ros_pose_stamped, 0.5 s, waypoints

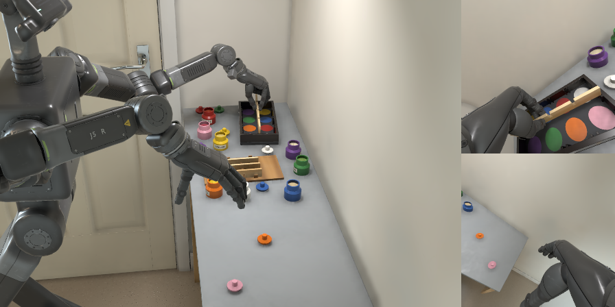R 383 -327 339, 0 0 -100, 100 0 0, 96, tips 15 -12 123, 21 106 124, 4 106 125, -13 107 122, -28 104 102. L 580 550 73, 6 1 -100, -100 -3 -6, 1, tips 15 -38 124, 24 -53 126, 6 -55 125, -10 -43 56, -22 -42 51. Base. Camera 360 -1267 1030, 6 84 -53, 100 -7 -1
right_pose: {position: {x: 0.3827, y: -0.3265, z: 0.3389}, orientation: {x: -0.707, y: -0.707, z: 0.000, w: 0.001}}
right_gripper: {position: 0.0960}
right_thumb: {thumb_x: 0.0149, thumb_y: -0.0120, thumb_z: 0.1231}
right_index: {index_x: 0.0211, index_y: 0.1056, index_z: 0.1242}
right_middle: {middle_x: 0.0039, middle_y: 0.1063, middle_z: 0.1253}
right_ring: {ring_x: -0.0125, ring_y: 0.1067, ring_z: 0.1216}
right_little: {little_x: -0.0282, little_y: 0.1043, little_z: 0.1022}
left_pose: {position: {x: 0.5800, y: 0.5503, z: 0.0731}, orientation: {x: -0.717, y: 0.696, z: -0.020, w: 0.023}}
left_gripper: {position: 0.0012}
left_thumb: {thumb_x: 0.0146, thumb_y: -0.0381, thumb_z: 0.1244}
left_index: {index_x: 0.0239, index_y: -0.0533, index_z: 0.1264}
left_middle: {middle_x: 0.0064, middle_y: -0.0554, middle_z: 0.1247}
left_ring: {ring_x: -0.0100, ring_y: -0.0431, ring_z: 0.0557}
left_little: {little_x: -0.0220, little_y: -0.0421, little_z: 0.0506}
base: {forward: 0.0000, left: 0.0000, turn_left: 0.000}

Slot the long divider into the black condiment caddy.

right_pose: {position: {x: 0.3829, y: -0.3273, z: 0.3386}, orientation: {x: -0.707, y: -0.707, z: 0.000, w: 0.001}}
left_pose: {position: {x: 0.5800, y: 0.5503, z: 0.0651}, orientation: {x: -0.717, y: 0.696, z: -0.031, w: 0.009}}
left_gripper: {position: 0.0000}
left_thumb: {thumb_x: 0.0183, thumb_y: -0.0521, thumb_z: 0.1195}
left_index: {index_x: 0.0229, index_y: -0.0463, index_z: 0.1234}
left_middle: {middle_x: 0.0058, middle_y: -0.0495, middle_z: 0.1219}
left_ring: {ring_x: -0.0101, ring_y: -0.0434, ring_z: 0.0556}
left_little: {little_x: -0.0217, little_y: -0.0421, little_z: 0.0505}
base: {forward: 0.0000, left: 0.0002, turn_left: 0.000}
